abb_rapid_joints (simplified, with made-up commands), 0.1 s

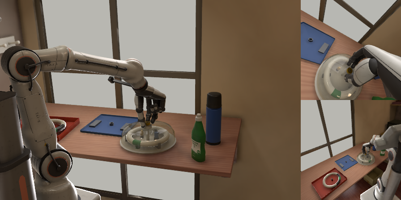R joints 28 -14 123 10 47 -48, 505 -148 869, -1 2 -100, 100 -9 -1, 36, tips 21 38 177, 34 95 178, 9 95 178, -14 57 93, -31 55 84. Torso joints 278. Base. Camera -749 -806 1433, 85 43 -31, 44 -90 -3
MoveAbsJ [27.7,-14.4,122.5,10.4,46.5,-47.8], v10, fine, tool0;
g_MoveTo 36.3;
Set_thumb [21.2,37.7,176.8];
Set_index [33.8,95.1,178.3];
Set_middle [8.8,95.5,178.0];
Set_ring [-13.9,57.4,93.5];
Set_little [-30.5,55.5,84.4];
Set_torso [278.0];
Set_base [0.0,0.0,0.0];

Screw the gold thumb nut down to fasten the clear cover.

MoveAbsJ [27.6,-14.7,122.3,10.0,47.0,-47.6], v20, fine, tool0;
Set_thumb [20.9,37.5,176.9];
Set_index [33.8,95.0,178.3];
Set_middle [8.8,95.7,178.1];
Set_little [-30.4,55.4,84.5];
Set_base [-0.1,0.0,0.0];
